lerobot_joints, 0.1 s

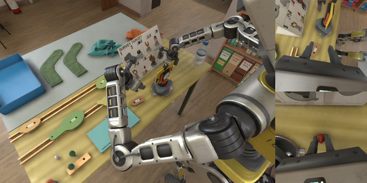R joints 85 22 -116 70 -84 63 26, 517 -138 13, 0 0 -100, 37 -93 0, 23. L joints 39 46 -25 104 -91 92 -46, 440 181 185, 5 -61 -79, -100 -9 0, 48. Torso joints 376. Base. Camera 70 479 774, 46 -36 -81, -61 -79 0
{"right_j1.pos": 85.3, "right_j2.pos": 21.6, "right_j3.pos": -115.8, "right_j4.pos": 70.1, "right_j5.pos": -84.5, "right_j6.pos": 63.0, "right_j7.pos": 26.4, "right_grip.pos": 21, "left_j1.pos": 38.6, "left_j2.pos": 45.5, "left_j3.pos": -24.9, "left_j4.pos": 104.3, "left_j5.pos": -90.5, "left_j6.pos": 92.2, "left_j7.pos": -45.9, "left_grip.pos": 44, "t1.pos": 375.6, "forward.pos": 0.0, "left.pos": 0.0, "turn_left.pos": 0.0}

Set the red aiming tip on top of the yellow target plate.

{"right_j1.pos": 85.7, "right_j2.pos": 21.8, "right_j3.pos": -115.7, "right_j4.pos": 70.6, "right_j5.pos": -84.4, "right_j6.pos": 63.2, "right_j7.pos": 26.7, "right_grip.pos": 0, "left_j1.pos": 38.6, "left_j2.pos": 45.6, "left_j3.pos": -24.9, "left_j4.pos": 104.3, "left_j5.pos": -90.6, "left_j6.pos": 92.2, "left_j7.pos": -45.9, "left_grip.pos": 44, "t1.pos": 375.6, "forward.pos": 0.0, "left.pos": 0.0, "turn_left.pos": 0.0}
